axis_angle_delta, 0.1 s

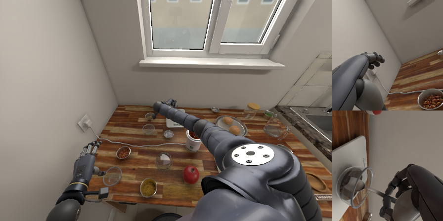R 611 -522 116, -37 -76 -54, 90 -44 0, 0, tips 18 35 106, 19 54 108, 6 45 65, -10 42 58, -22 41 53. L 498 46 173, 54 -37 -76, -73 24 -64, 96, tips 15 23 117, 21 -117 117, 4 -117 118, -13 -118 115, -27 -112 97. Base. Head -37 41. Camera 119 -49 682, 60 -45 -66, -60 -80 0

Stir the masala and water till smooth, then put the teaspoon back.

right position: -2.5 -2.2 -0.6; rotation: 0.97 -0.25 0.00 2.7; thumb: 0.1 0.5 -0.2; index: 0.1 -0.5 -0.3; middle: 0.0 0.0 0.1; ring: 0.0 0.0 0.1; little: 0.1 0.0 0.1
left position: -0.1 -0.1 0.0; rotation: 0.77 -0.64 -0.03 0.1; thumb: -0.1 0.0 0.0; index: 0.0 -0.1 -0.1; middle: 0.0 0.0 0.0; little: -0.1 -0.2 -0.2
base: 0.0 0.0 0.0
